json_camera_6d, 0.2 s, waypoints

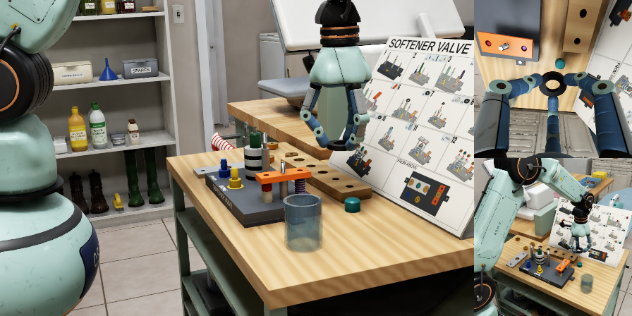R 168 -31 887, 6 96 26, 99 -4 -10, 36, tips 0 -26 146, 23 13 146, -22 13 146. Base. Camera 340, -5 -96 -26
{"arm": {"position": [0.168, -0.031, 0.887], "rotation": [0.091, -0.268, 0.959, 0.994, -0.036, -0.105], "gripper": 0.036, "thumb": [0.000, -0.026, 0.146], "index": [0.023, 0.013, 0.146], "middle": [-0.022, 0.013, 0.146]}, "base": [0.000, 0.000, 0.000]}

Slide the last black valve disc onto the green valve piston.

{"arm": {"position": [0.132, -0.060, 0.918], "rotation": [-0.022, -0.262, 0.965, 0.998, -0.057, 0.007], "gripper": 0.021, "thumb": [0.000, -0.016, 0.142], "index": [0.010, 0.006, 0.141], "middle": [-0.010, 0.006, 0.141]}, "base": [0.000, 0.000, 0.000]}
